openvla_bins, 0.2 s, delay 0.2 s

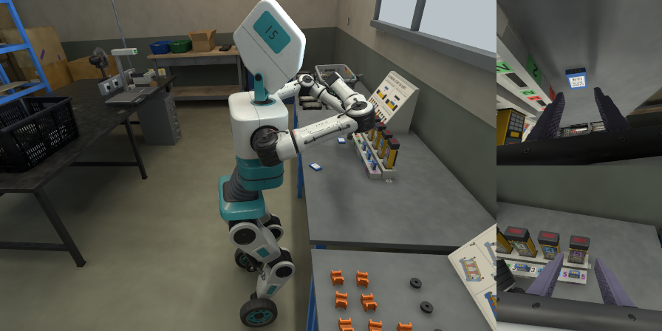R 545 -187 1188, 74 61 28, -12 53 -84, 59. L 555 -182 1590, 11 22 97, -99 1 11, 56. Base. Camera 1595, -6 -85 -53

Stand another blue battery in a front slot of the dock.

128 128 128 128 128 128 117 129 136 133 128 128 128 32 128 128 128
